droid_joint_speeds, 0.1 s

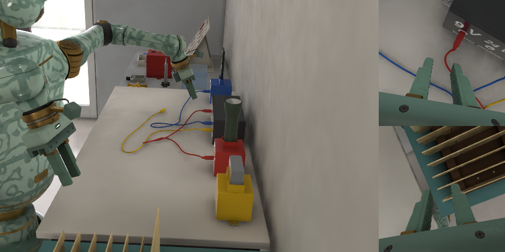R joints 141 64 -110 129 -114 95 -155, 454 -258 214, 38 6 -92, 16 -99 1, 27. L joints 84 105 -76 107 102 -81 65, 395 613 102, 32 22 -92, 58 -81 1, 27. Torso joints 259. Base. Camera 950 -910 683, -32 86 -40, 93 36 4

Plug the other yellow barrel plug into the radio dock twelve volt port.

[0.00, 0.01, 0.00, 0.00, 0.00, 0.00, 0.00, 0.76, -0.08, 0.35, -0.05, 0.46, -0.15, -0.23, 1.24, 0.76, 0.002, 0.000, 0.000, 0.00]
